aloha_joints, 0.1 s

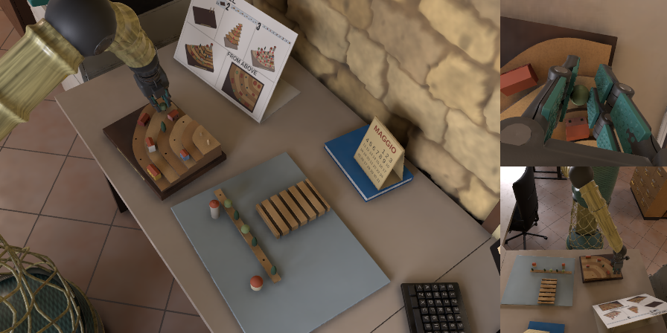R joints 116 -8 34 91 -56 -25 -20, 745 183 75, 15 18 -97, 99 0 16, 21. Torso joints 650. Base. Camera 427 -886 1217, 30 51 -81, 86 -51 0
[2.016, -0.137, 0.600, 1.585, -0.975, -0.445, -0.357, 0.19, 0.650, 0.000, 0.000, 0.000]

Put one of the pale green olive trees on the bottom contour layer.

[1.997, -0.109, 0.623, 1.575, -0.962, -0.466, -0.389, 0.00, 0.650, 0.000, 0.000, 0.000]
